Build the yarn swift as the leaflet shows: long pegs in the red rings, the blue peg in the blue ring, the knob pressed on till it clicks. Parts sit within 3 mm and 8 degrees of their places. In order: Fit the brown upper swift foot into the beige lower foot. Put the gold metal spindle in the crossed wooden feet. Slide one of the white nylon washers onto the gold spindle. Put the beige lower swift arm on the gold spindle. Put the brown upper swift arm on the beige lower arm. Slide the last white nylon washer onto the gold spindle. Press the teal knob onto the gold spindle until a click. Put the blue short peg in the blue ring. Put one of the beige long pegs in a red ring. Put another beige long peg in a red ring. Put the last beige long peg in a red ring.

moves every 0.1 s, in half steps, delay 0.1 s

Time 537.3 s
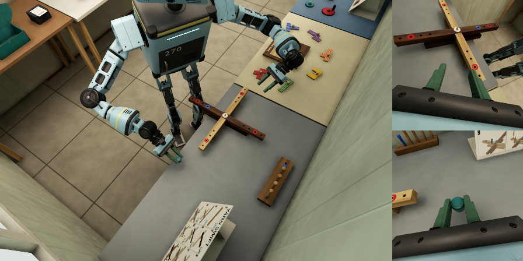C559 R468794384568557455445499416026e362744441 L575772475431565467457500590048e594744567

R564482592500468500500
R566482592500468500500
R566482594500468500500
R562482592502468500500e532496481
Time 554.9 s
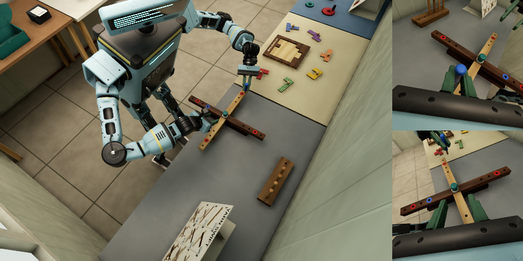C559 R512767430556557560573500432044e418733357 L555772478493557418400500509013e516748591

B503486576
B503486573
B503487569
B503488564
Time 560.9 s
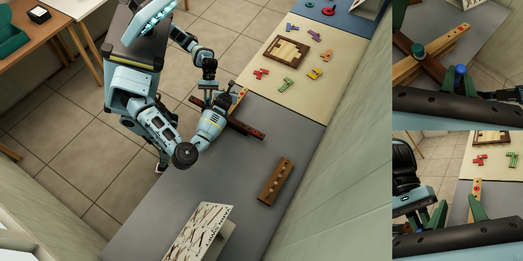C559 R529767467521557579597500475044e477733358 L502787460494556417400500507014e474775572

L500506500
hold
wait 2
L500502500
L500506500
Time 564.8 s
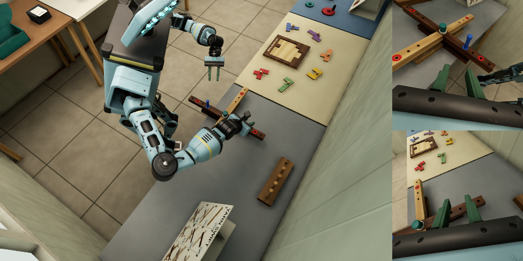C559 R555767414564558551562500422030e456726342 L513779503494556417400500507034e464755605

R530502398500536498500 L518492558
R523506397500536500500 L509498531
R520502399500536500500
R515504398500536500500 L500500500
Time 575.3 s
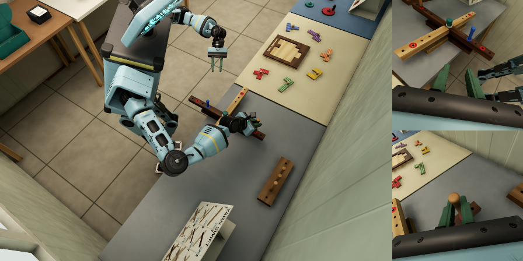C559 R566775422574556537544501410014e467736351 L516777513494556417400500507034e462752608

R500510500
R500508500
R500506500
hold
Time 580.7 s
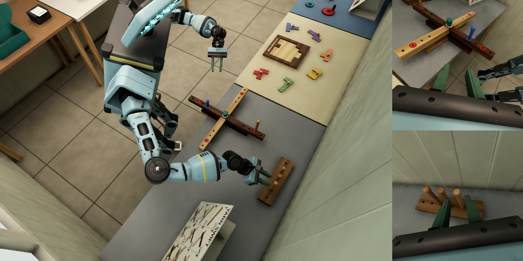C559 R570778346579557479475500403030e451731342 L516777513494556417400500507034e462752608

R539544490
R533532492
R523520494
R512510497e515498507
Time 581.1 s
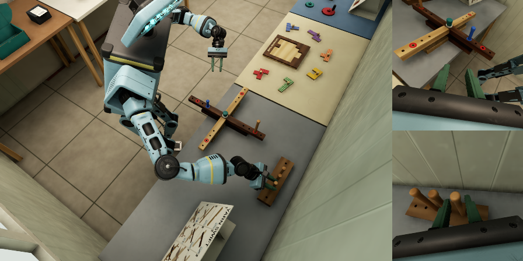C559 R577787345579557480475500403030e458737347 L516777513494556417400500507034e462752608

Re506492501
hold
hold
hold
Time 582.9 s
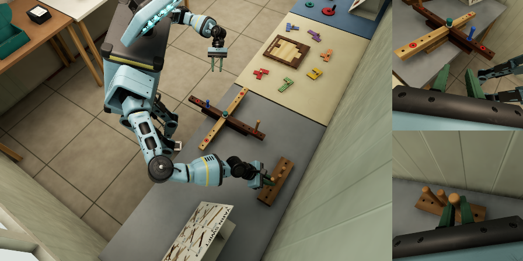C559 R572778347582557491490500401013e452729342 L516777513494556417400500507034e462751608

R476476597500462500500
R481470609500462500500
R483468608500462500500
R482468613500462500500e510484499
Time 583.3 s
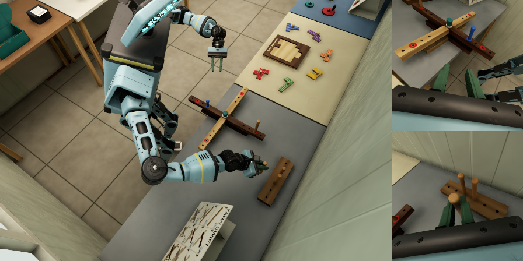C559 R566774367581557514518499402013e449725340 L516777513494556417400500507034e462751608

R482468613500462500500
R475468609500462502500
R469470606502462500500
R460474601502462500500
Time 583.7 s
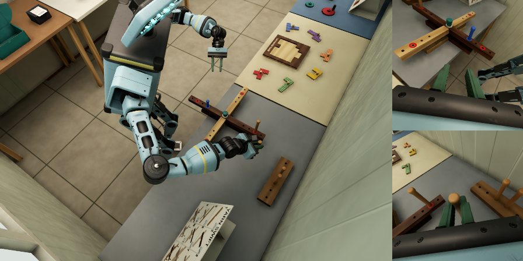C559 R560766393572557539548499412013e452723340 L516777513494556417400500507034e462752608

R454478595500460500500
R447480590500460500500
R440484585500462500500
R432488578500462500500
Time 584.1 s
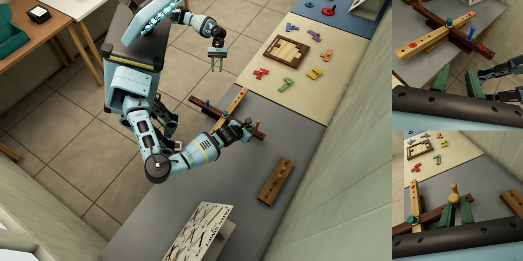C559 R550762413558557558571500430013e453723341 L516777513494556417400500507034e462752608

R425490572500460500500e498496498
R419494567500460500500e496496498
R414496563500462500500e494500499
R408498560500462502500e492502497
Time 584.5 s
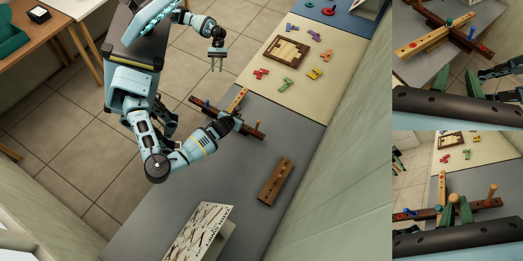C559 R535760427542557571587499450013e452722340 L516777513494556417400500507034e462751608

R407500556500462502500e494504497
R405500554500460500500e498506500
R405502552500460500500e502508502
R405504552500462502500e509510505
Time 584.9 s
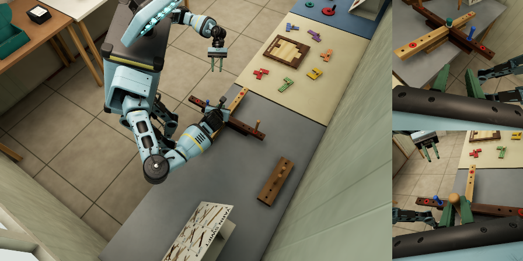C559 R515759440520557580597499476013e451723340 L516777513494556417400500507034e462752608

R409508552500462502500e515514508
R409510552502460500500e519518512
R412514547500462500500e526520515
R416518545500464502500e530524519
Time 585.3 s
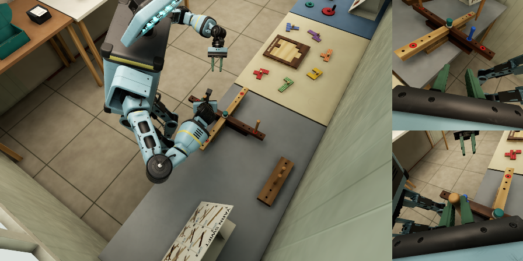C559 R495760451496556582600499505013e454726342 L516777513494556417400500507034e462751608

R424518542500466500500
R437518535500470500500
R454514525500478500500
R475508513500488500500
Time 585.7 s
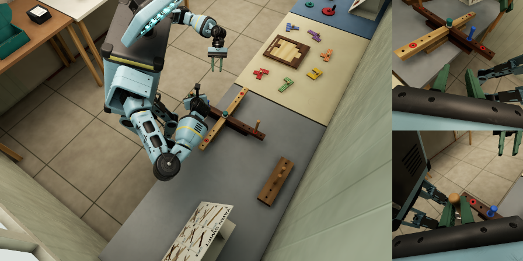C559 R478764460475556579595500530013e460731346 L516777513494556417400500507034e462752608

hold
hold
R500500500
R502500502500500500509
R509502513
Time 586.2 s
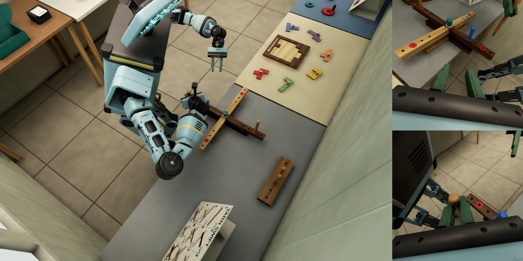C559 R475765461471556577594500535013e462733347 L516777513494556417400500507034e462752608

R521504528500500500509
R530504541500500502509
R535504549
R535506549500500500509
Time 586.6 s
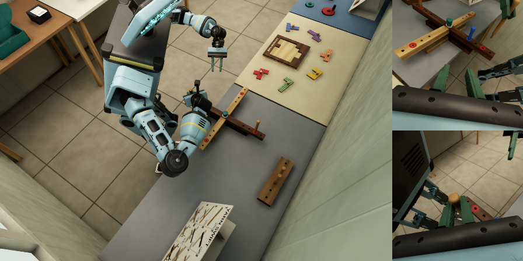C559 R479766467470556577593500536014e468735352 L516777513494556417400500507034e462752608

R530508541
R519514526500502500500
R509518513
R504512504
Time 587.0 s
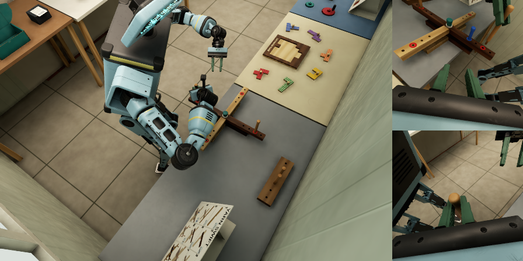C559 R485768475470556577593501536014e476739360 L516777513494556417400500507034e462752608

Re502494500
hold
hold
hold
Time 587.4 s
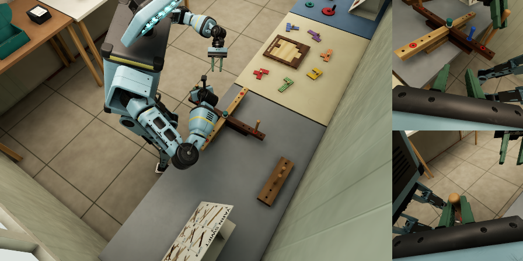C559 R486769476471556577594500535014e476739360 L516777513494556417400500507034e462751608

R498502500
hold
R500504500
R500506500
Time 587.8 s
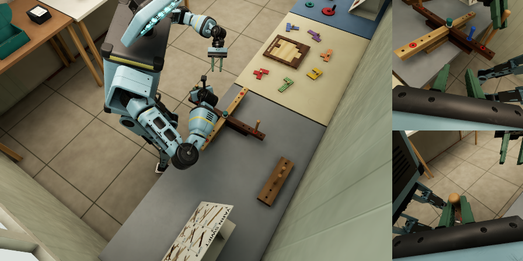C559 R486770476471556577594500535014e476739360 L516777513494556417400500507034e462751608

R500508500
R500508500
hold
hold
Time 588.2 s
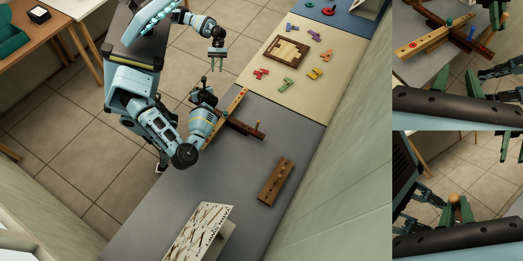C559 R486771476471556577594500535014e476740360 L516777513494556417400500507034e462751608

hold
R500502500
R500504500
R500504500
R500504500
R500504500
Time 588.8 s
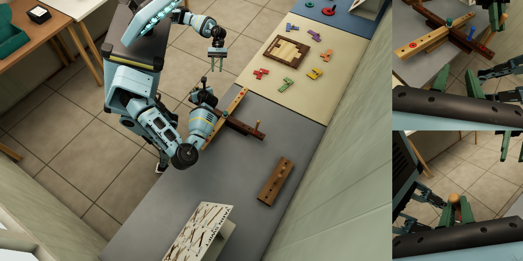C559 R486772476471556577594500535014e476740360 L516777513494556417400500507034e462751608

hold
hold
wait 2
R500502500
R500506500
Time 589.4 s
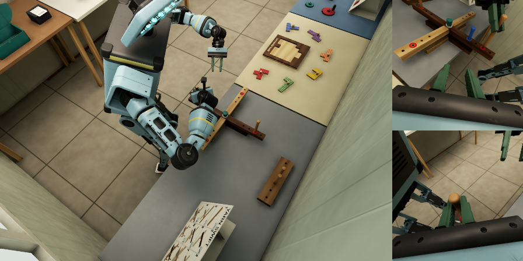C559 R486773476471556577594500535014e476740360 L516777513494556417400500507034e462751608

R500510500
R500512500
R500512500
R500510500
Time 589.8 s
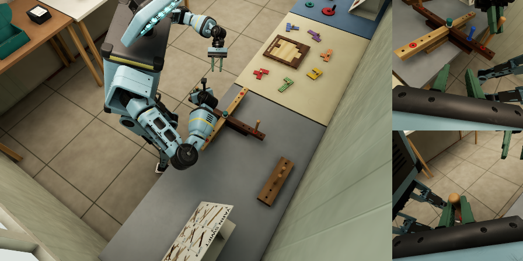C559 R486775476471556577594500535014e475741361 L516777513494556417400500507034e462751608

R500510500
R500510500
R500508500
hold
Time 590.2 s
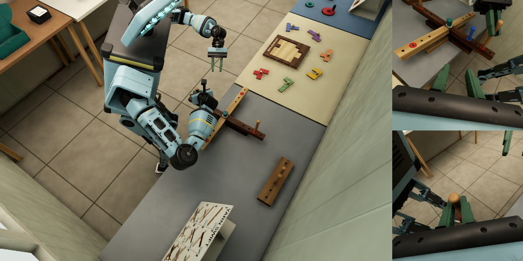C559 R486777476471556577594500535014e475742361 L516777513494556417400500507034e462751608

hold
hold
R500500500500500500510
R500500500500500500503
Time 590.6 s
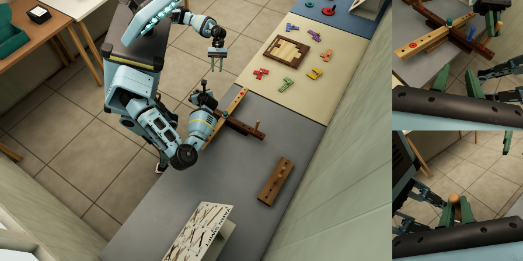C559 R486777476471556577594500535015e475742361 L516777513494556417400500507034e462751608

hold
hold
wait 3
R500500500500500500517
hold
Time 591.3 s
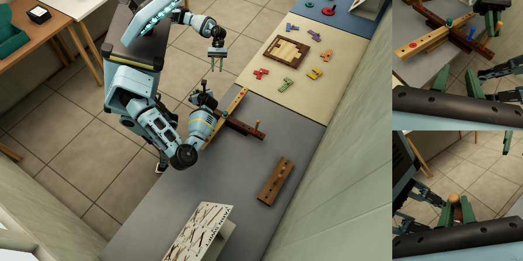C559 R486777476471556577594500535017e475742361 L516777513494556417400500507034e462751608

hold
hold
R503492492
R509478475
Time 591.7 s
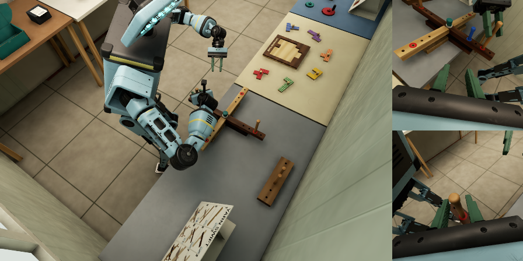C559 R486777475471556577594500535034e474742360 L516777513494556417400500507034e462751608

R520466456500502500500
R532460438500506500500
R547468427500514500500
R562484421500522500500
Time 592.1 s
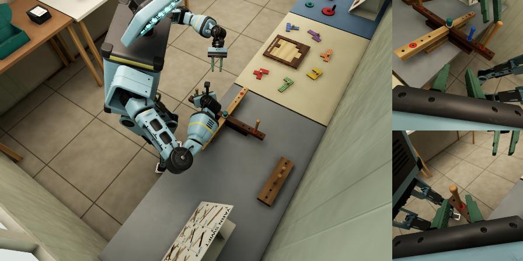C559 R491770465474556578595500532034e471738355 L516777513494556417400500507034e462751608

R570498420500528500500
R572502418500530500500
R574502416500532500500e461474470
R574500418500530500500
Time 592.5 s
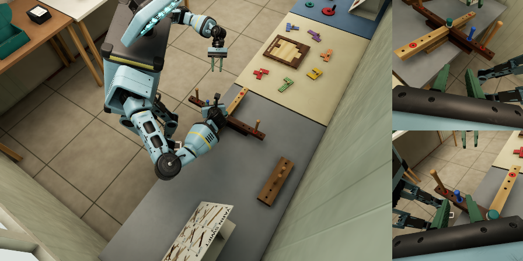C559 R506769447490556582599500511034e460733346 L516777513494556417400500507034e462751608

R574500418500530500500
R572500418498532500500
R574502416498532500500
R571500414500532498500
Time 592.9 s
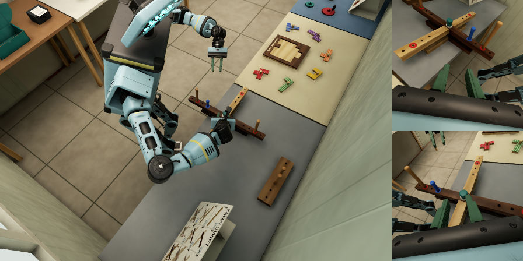C559 R522769429510557582599501488034e454728342 L516777513494556417400500507034e462752608

R569500414500534498500
R569500412500536500500
R567502411500536500500
R565500411500536500500
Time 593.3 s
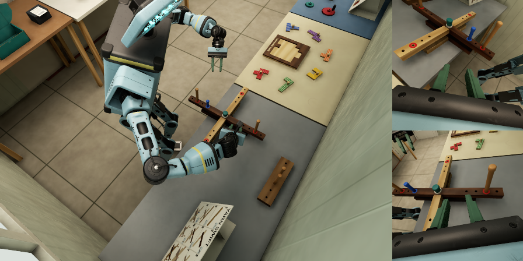C559 R537769411530557577593501463034e450727340 L516777513494556417400500507034e462752608

R561500411498538500500
R557500412498538500500e496486496
R551500414500536500500
R550500416500538500500
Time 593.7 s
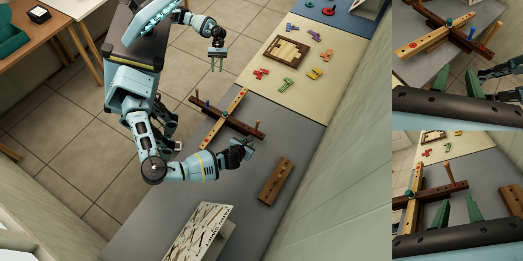C559 R550769391549557565580501439034e449725340 L516777513494556417400500507034e462752608

R544504419500538500500
R542500419500536498500
R538500420498536500500
R538500420498538500500
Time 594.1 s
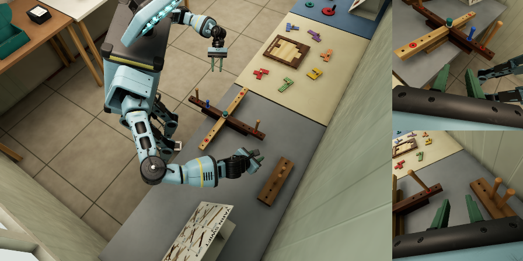C559 R560770374565557550560501420034e448724339 L516777513494556417400500507034e462751608

R536500420500538500500
R534502424500536500500
R529500433500530500500
R525498447500524500500
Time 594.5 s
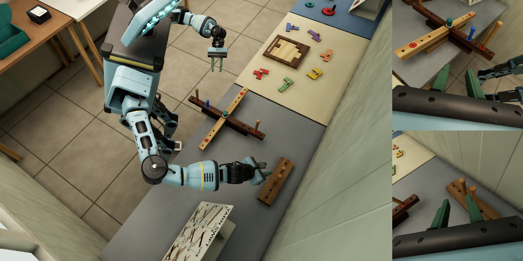C559 R568770357576557530537500407034e450723339 L516777513494556417400500507034e462751608

R514500464498516500500
R506500483498508498500
hold
hold
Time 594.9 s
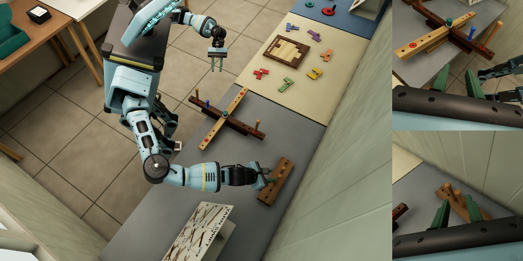C559 R570770351579557522527500404034e451723340 L516777513494556417400500507034e462751608

hold
R511516505500500502497
R523534508500500502496
R533550511
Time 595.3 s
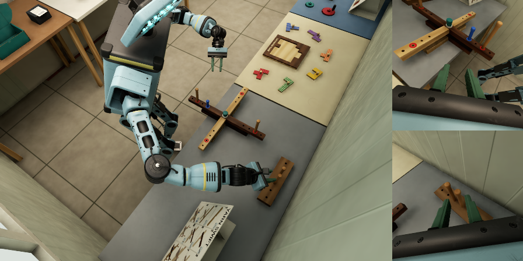C559 R573773352578558522527500404030e454725341 L516777513494556417400500507034e462751608

R539556510e545528527
R541554512
R539546512500502500500
R531534509
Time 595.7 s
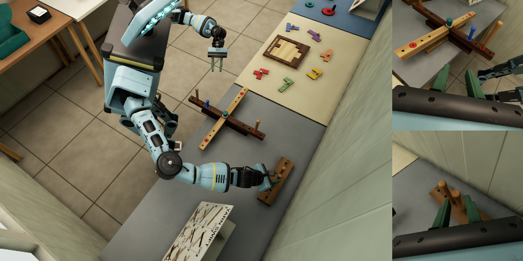C559 R581784354578558522527500404030e464731348 L516777513494556417400500507034e462751608

R523522506
R512510503
hold
hold
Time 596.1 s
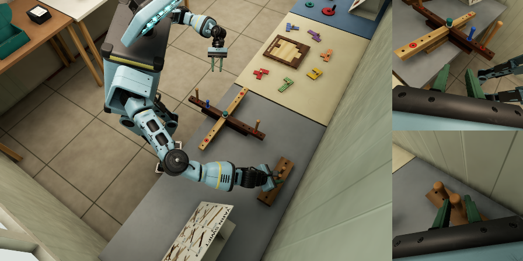C559 R584788355578558522527500404030e467734351 L516777513494556417400500507034e462751608

R500500500500500500470
R500500500
hold
hold
hold
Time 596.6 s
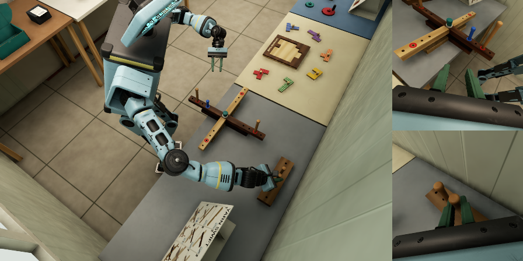C559 R584787355579558522527500404013e467734351 L516777513494556417400500507034e462751608

hold
R500476500
R496452502500498500500
R480436516500490500500
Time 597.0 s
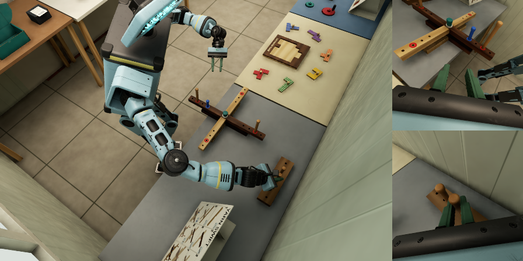C559 R584784355579558522527500404013e467733351 L516777513494556417400500507034e462752608

R459440534500480500500
R441448550500470500500
R430458562500464500500
R426464566502460500500
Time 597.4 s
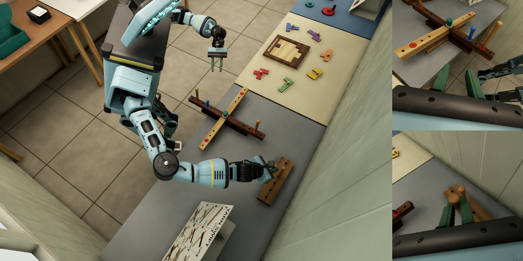C559 R572771365573558537545500411013e456725343 L516777513494556417400500507034e462751608

R427464568502460500500
R429466574500460500500
R432470581500460500500
R437476591502460500500
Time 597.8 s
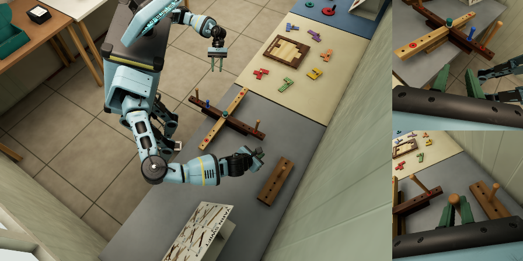C559 R559765378561558554566500425013e450723340 L516777513494556417400500507034e462751608

R446480598502462500500
R455488605500464500500
R461490611500466500500e525502509
R469496612500468500500e536506514
